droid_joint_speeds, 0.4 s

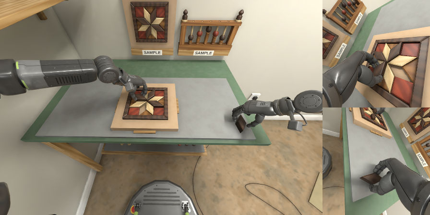R joints 81 86 -90 108 109 -48 -41, 407 -364 43, 0 0 -100, 62 79 0, 43, tips 15 18 125, 24 75 125, 7 76 125, -10 40 66, -21 39 59. L joints 105 41 -112 99 83 -39 18, 534 117 73, 1 3 -100, -72 70 2, 31, tips 15 -24 124, 24 -69 125, 7 -69 125, -10 -42 56, -22 -42 51. Torso joints 254. Base. Head 1 47. Camera 107 -1 517, 62 1 -78, 1 -100 0

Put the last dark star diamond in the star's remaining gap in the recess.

[0.00, 0.00, 0.00, 0.00, 0.00, 0.00, 0.00, 0.55, 0.000, 0.000, 0.000, 0.000, 0.000, 0.000, 0.000, 0.000, 0.000, 0.000, 0.000, 0.000, 0.000, 0.000, 0.000, -0.04, 0.03, 0.02, -0.03, 0.06, 0.06, -0.07, 0.83, 0.000, 0.000, 0.000, 0.000, 0.000, 0.000, 0.000, 0.000, 0.000, 0.000, 0.000, 0.000, 0.000, 0.000, 0.000, 0.000, 0.000, 0.000, 0.000, 0.00, 0.00]
